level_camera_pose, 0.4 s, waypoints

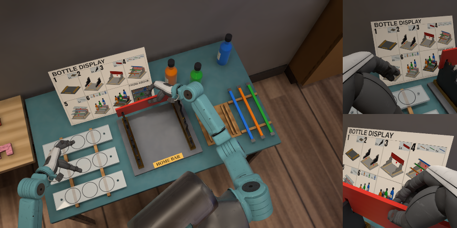R -82 1302 598, -60 74 -31, -48 -2 88, 3, tips 17 40 123, 21 59 123, 4 57 120. L -360 1252 333, 60 77 23, 36 0 -93, 96, tips 15 12 123, 21 -106 124, 4 -106 125. Base. Camera 1493, 1 93 38, 100 -1 0
R480826400440574469452498588003t500500500i500500500m500500500 L410813333560577523536500407096t500500500i500500500m500500500 B500500500

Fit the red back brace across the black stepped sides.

R480826400440574469452498588000t501514495i500493497m500494497
